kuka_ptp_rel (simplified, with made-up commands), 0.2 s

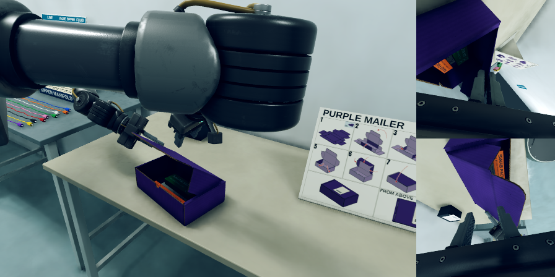R joints 87 44 -95 115 -50 1 57, 492 -135 244, 9 56 -82, -97 -15 -21, 42. L joints 55 37 -109 115 22 -37 -1, 493 45 138, 63 -64 -44, 65 11 75, 6. Torso joints 838. Base. Camera 176 -698 567, 50 74 -45, 83 -56 2

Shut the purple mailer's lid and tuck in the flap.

R: PTP_REL {A1 1.15, A2 -8.53, A3 -0.20, A4 -0.44, A5 -3.30, A6 -3.32, A7 8.20}
R: GRIP(52.3)
L: PTP_REL {A1 0.10, A2 0.07, A3 0.02, A4 0.21, A5 -0.06, A6 -0.13, A7 0.02}
L: GRIP(5.4)
SET_torso({t1 -1.1})
